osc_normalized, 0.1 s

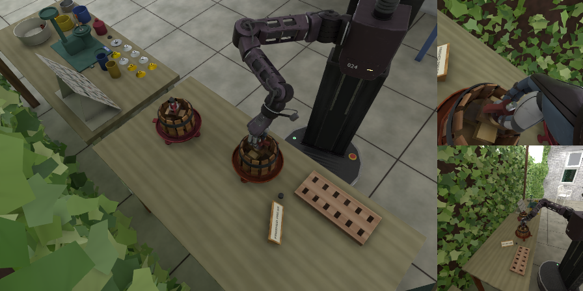R 512 -254 197, 2 2 -100, 87 -50 1, 22, tips 11 20 104, 20 54 106, 6 55 105, -9 36 47, -18 35 43. Base. Camera 1086 -84 1082, -47 -28 -83, -42 90 -7

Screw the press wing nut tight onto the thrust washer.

[0.006, 0.020, 0.000, -0.011, -0.026, 0.001, 0.29, -0.001, -0.011, 0.000, -0.003, 0.016, 0.000, 0.001, 0.016, 0.000, 0.000, 0.000, 0.000, 0.000, 0.000, 0.000, 0.000, 0.000, 0.000]
